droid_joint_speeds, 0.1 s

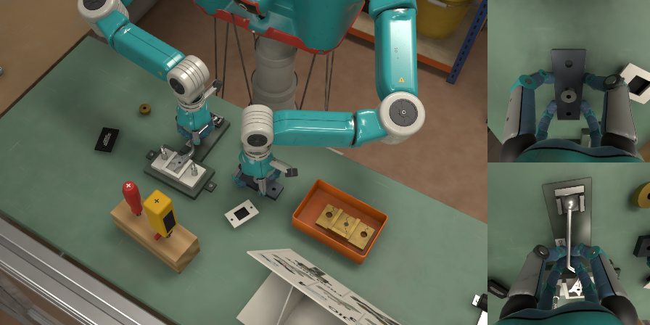R joints 74 19 -69 87 73 -91 45, 426 -6 40, 1 0 -100, 82 57 0, 8, tips 0 -11 122, 10 0 122, 0 11 123, -10 0 123. L joints 57 40 -58 98 -112 94 104, 455 177 12, 0 1 -100, 75 67 1, 54, tips 0 34 123, 34 0 123, 0 -34 123, -33 0 123. Torso joints 469. Base. Camera 1050 482 1130, -47 -27 -84, -48 88 -2

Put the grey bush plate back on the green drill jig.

[0.00, 0.00, 0.00, 0.00, 0.00, 0.00, 0.00, 0.89, 0.000, -0.018, 0.001, 0.018, 0.000, 0.003, 0.000, 0.018, 0.003, -0.018, 0.000, 0.003, 0.00, 0.00, 0.00, 0.00, 0.00, 0.00, 0.00, 0.69, 0.000, 0.000, 0.000, 0.000, 0.000, 0.000, 0.000, 0.000, 0.000, 0.000, 0.000, 0.000, 0.000, 0.000, 0.000, 0.00]
